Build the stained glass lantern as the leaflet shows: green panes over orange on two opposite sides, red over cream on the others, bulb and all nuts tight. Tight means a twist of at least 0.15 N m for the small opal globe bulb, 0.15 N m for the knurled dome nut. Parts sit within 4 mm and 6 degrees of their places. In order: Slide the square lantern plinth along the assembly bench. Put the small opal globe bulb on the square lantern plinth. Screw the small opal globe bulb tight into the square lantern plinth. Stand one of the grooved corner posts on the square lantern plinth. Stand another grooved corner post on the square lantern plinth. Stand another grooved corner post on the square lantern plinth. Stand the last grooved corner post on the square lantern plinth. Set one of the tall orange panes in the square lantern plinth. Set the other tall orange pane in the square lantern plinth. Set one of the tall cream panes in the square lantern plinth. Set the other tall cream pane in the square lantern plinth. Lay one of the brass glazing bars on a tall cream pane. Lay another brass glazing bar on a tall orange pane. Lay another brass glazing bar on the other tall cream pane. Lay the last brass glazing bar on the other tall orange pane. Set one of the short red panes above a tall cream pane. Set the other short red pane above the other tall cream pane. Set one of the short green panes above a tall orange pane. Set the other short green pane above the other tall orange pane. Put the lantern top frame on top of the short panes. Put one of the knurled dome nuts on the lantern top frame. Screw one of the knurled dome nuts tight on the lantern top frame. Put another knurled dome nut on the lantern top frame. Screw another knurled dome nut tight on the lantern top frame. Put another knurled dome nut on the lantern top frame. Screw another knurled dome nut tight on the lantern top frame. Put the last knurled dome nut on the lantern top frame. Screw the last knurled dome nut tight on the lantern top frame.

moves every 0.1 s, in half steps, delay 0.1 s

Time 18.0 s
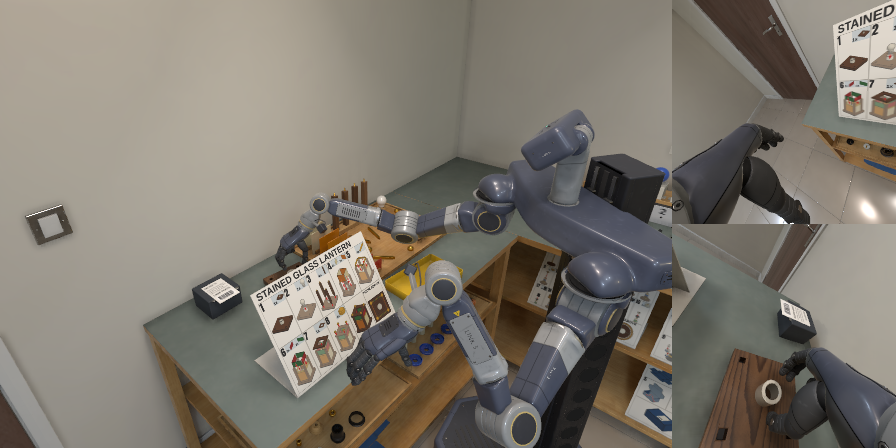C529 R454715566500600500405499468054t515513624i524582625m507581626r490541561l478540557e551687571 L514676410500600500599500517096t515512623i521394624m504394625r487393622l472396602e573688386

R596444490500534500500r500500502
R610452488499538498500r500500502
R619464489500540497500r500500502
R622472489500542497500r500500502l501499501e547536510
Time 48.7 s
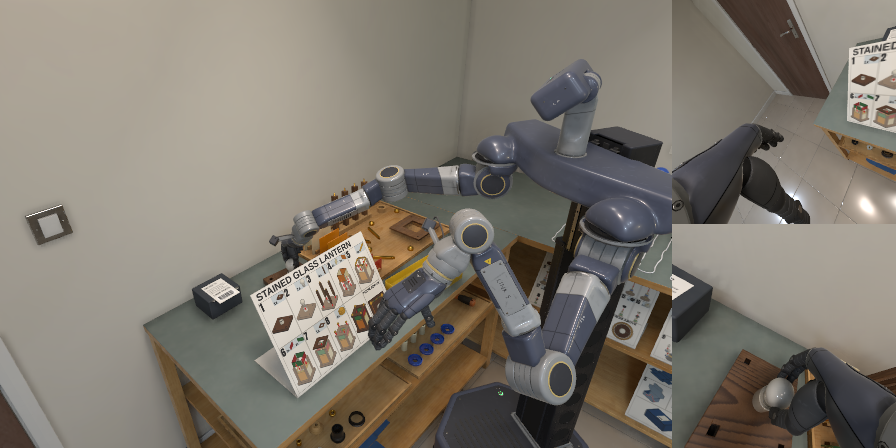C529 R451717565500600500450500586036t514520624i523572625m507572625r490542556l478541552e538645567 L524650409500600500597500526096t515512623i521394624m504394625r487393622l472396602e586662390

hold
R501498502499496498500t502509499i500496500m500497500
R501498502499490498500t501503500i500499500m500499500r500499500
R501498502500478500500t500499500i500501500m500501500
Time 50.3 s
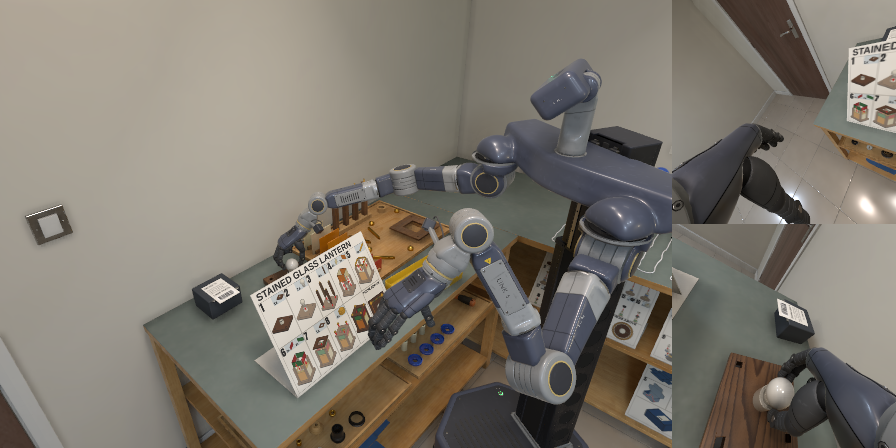C529 R451717565500600500404500471045t515516625i524576625m507577625r491540563l478539557e551651586 L524650410500600500597500526096t515512623i521394624m504394625r487393622l472396602e586662391

R503498501500498500500t500501500i500499500m499500500
R504498499500508500500t500506499i499498500m500499500r500500499l500501499
R504498499500516500500t501511498i499496499m500497499r500500497l500500497e501490504
R503498501500528500500t501512498i499495499m500495499l501500497
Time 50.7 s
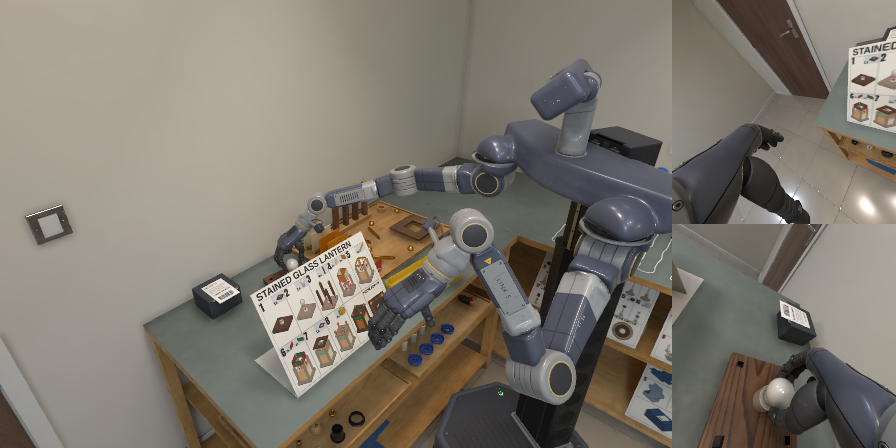C529 R451717565500600500405500469038t514520625i524573626m506574625r491540566l479539559e551651586 L524650409500600500597500526096t515512623i521394624m504394625r487393622l472396602e586662391

R502498499500544500500t502512498i499493499m500493499r500500497l501500497
R502498499501556502500r500500497l501501497
R502498499500558500500e480464489
R502498499500556500500m500495498r499500497l500500498
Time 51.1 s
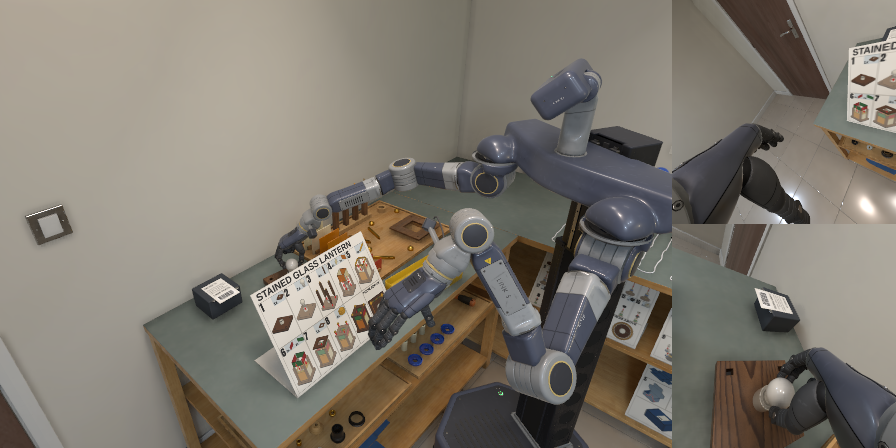C529 R451717565500600500400500503036t515521624i524573626m506572626r491540562l479540555e550646587 L524650409500600500597500526096t515512623i521394624m504394625r487393622l472396602e586662391

R502498499500556500500t501512498r499500497l500500498
R503498501500558500500
R503498501500560500500r500501497l500501498
R503498501500564500500e468496449
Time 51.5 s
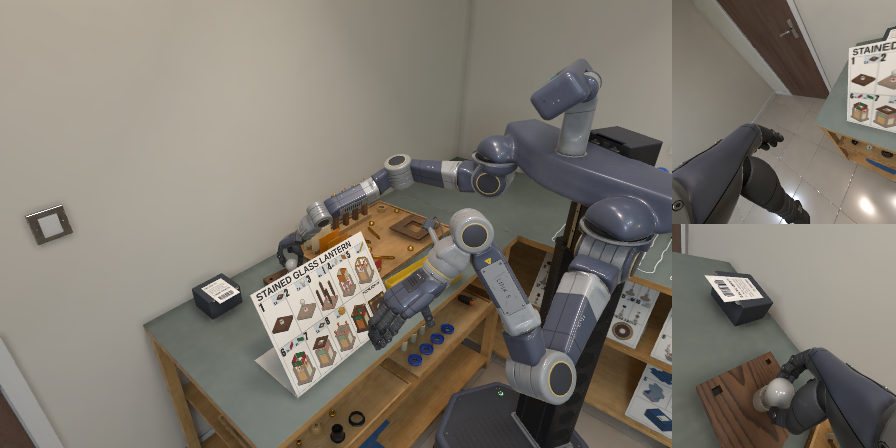C529 R451717565500600500408500539036t515521624i524572626m506572625r490540559l479540553e546642583 L524650409500600500597500526096t515512623i521394624m504394625r487393622l472396602e586662391

R501498502500568500500
R501498502500566500500r500501499l500501499
R503498501500554500500
R503498501500540500500
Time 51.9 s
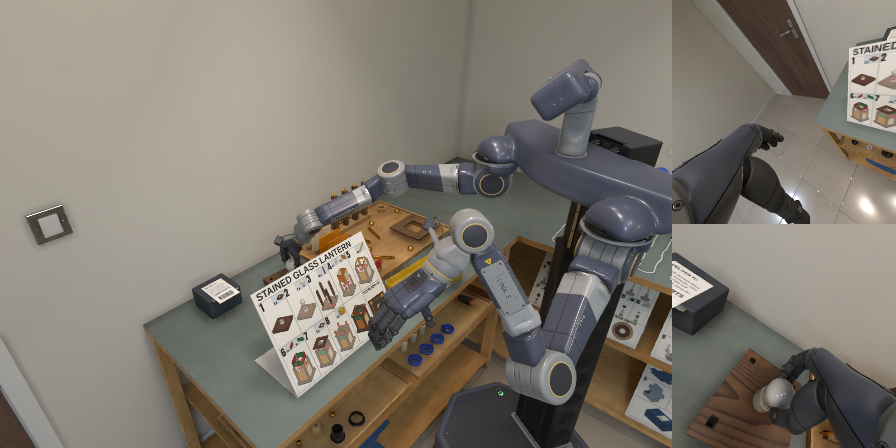C529 R451717565500600500442500581036t514520625i524572626m506572625r490541557l478541551e539642571 L524650409500600500597500526096t515512623i521394624m504394625r487393622l472396602e586662390

R503498501500526500500r500502499
R503498501500514500500
hold
hold
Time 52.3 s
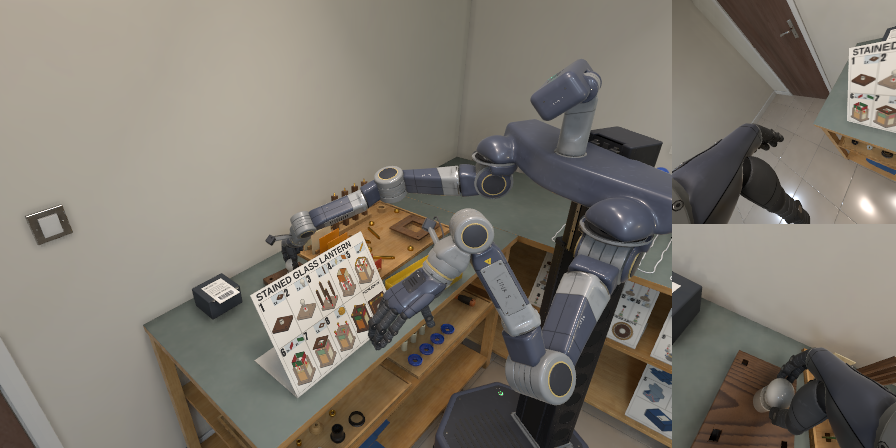C529 R451717564500600499457501590036t514521625i524572626m506572625r490543556l478542551e536644563 L524650409500600500597500526096t515512623i521394624m504394625r487393622l472396602e586662390

R504498502502496499500t502511498i499495499m500496499
R504498502503490501500t501504500i500498500m500498500
R503498501501480502500t500499500i500501500m500501500e505490521
R503498501500468500500t499498500i500502500m500502500
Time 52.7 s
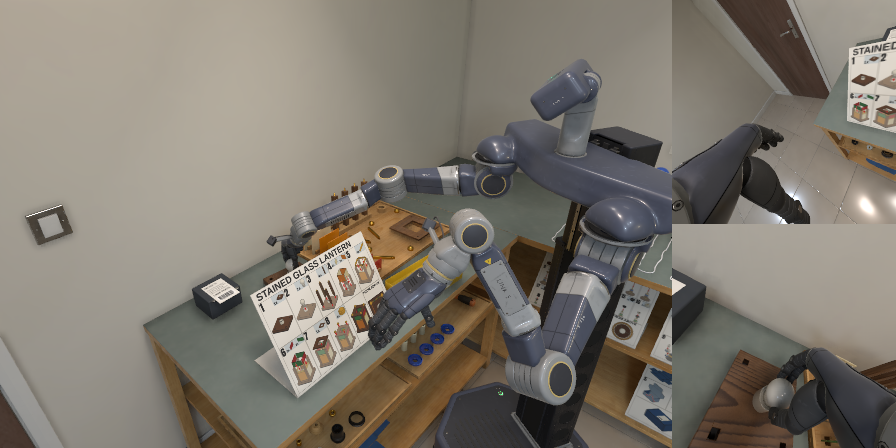C529 R451717565500600500453500588037t515520625i524572626m506572625r490543556l478542551e537644564 L524650409500600500597500526096t515512623i521394624m504394625r487393622l472396602e586662390

R503498501500448500500t499498500i500503500m500504500
R503498501500430500500t499497500i500504500m500504500
R503498501498424501500t500497500i500504500r500498504l500500502
R503498498498428501500m500502500r500499504l500499503e532502551
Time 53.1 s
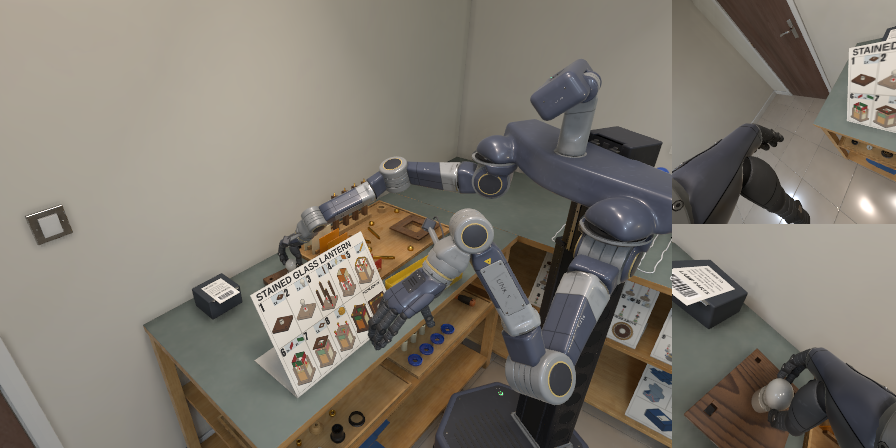C529 R451717565500600501420500559045t514516625i524576626m506576625r490543556l478542551e542641576 L524650409500600500597500526096t515512623i521394624m504394625r487393622l472396602e586662391

R503498498498432501500t501500500r500498507l501498506
R503498498500434500500
R502500499500438500500r500499505l500500503
R502498499498440501500r500500502l500500502
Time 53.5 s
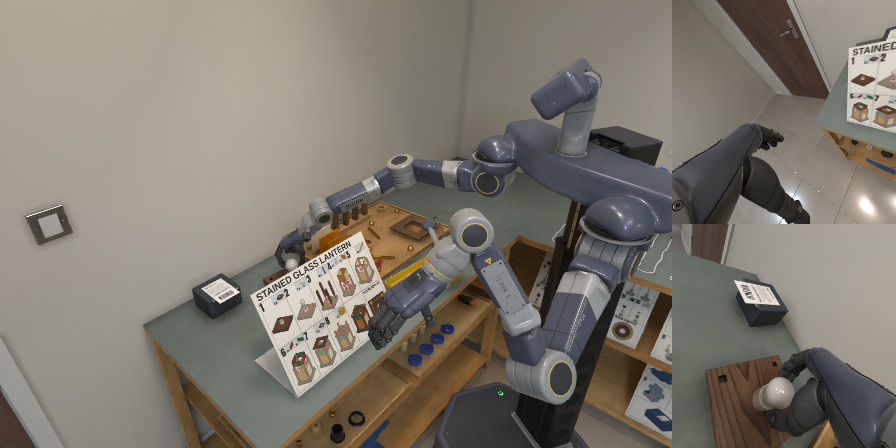C529 R451717565500600501401500512047t515516625i524578626m506578625r490541563l479540557e549643586 L524650410500600500597500526096t515512623i521394624m504394625r487393622l472396602e586662391

R503498501498442501500r500500502l500500502
R503498501500446500500t500503500i500498500m500499500
R503498498500460500500t500506500i500494500m500495500l500499501
R504498495500476500500
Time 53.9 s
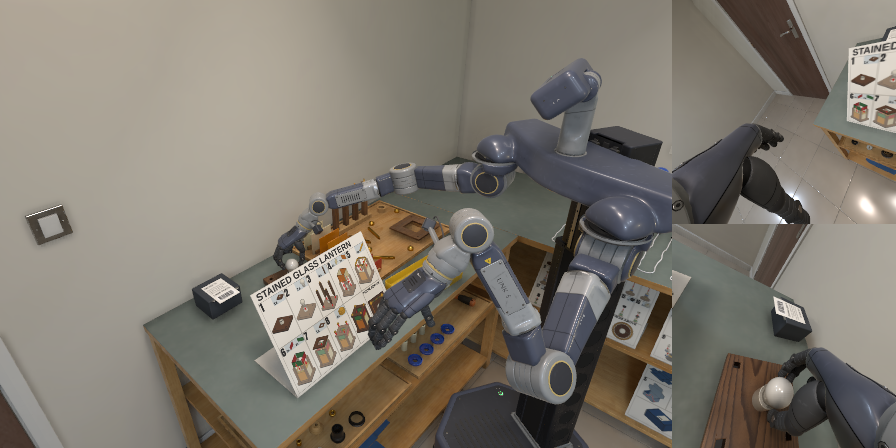C529 R451717565500600500404500472045t515517625i524577626m506577625r490540566l479540559e551650586 L524650410500600500597500526096t515512623i521394624m504394625r487393622l472396602e586662391

R503498498t500505499i500495499m500495500
R503498501501502502500i500498499m500500499e497494499
R503498501501512502500t500508498i500496499m500499499r500500499l501501499e498488504
R503496501500520500500t501512498i499494499m500497499r500500497l501500497
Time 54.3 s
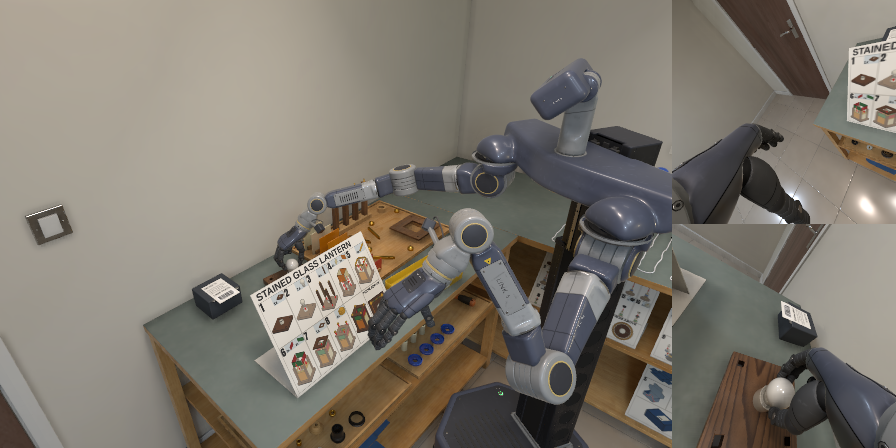C529 R451717565500600500405500467038t515520624i524573625m506573625r490540566l478539559e551651586 L524650409500600500597500526096t515512623i521394624m504394625r487393622l472396602e586662391

R503496501500536500500m500496499l501500497
R502498499500552500500t502511498i499493499m500495499r500500497l501500497
R502496499500558500500r500500497l501500497
R502496499500558500500
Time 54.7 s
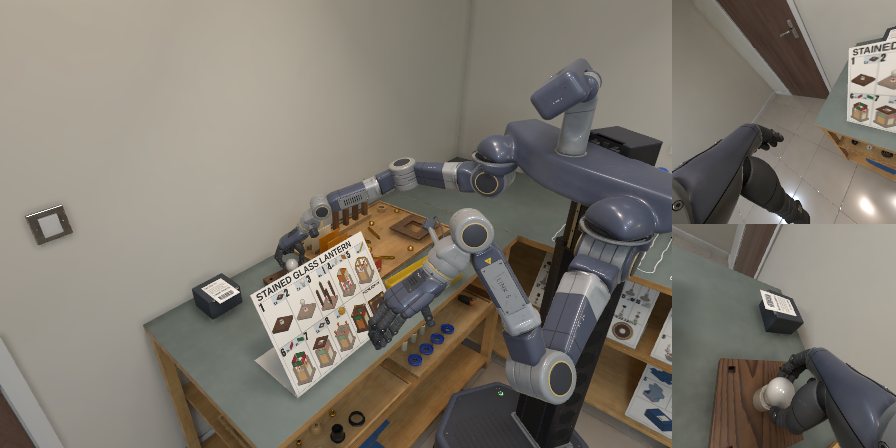C529 R451717565500600500400500497036t515522624i524573625m506572624r491540562l479539556e551646587 L524650410500600500597500526096t515512623i521394624m504394625r487393622l472396602e586662391

R502498499500556500500r499500497l500500498e473472475
R502498499500556500500
R502496499500558500500t502512498m500497499r500501497l500501498
R503496501500560500500
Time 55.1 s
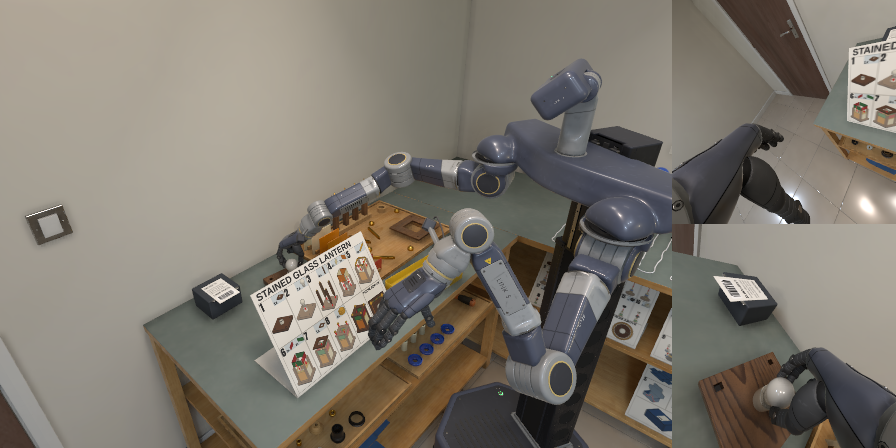C529 R451717565500600500406500534036t515521624i524572625m506572624r490540559l479539554e546640583 L524650409500600500597500526096t515512623i521394624m504394625r487393622l472396602e586662391

R503498501500564500500
R501498502500570500500r499501499l500501499e464506430
R503498501500562500500
R503498501500548500500
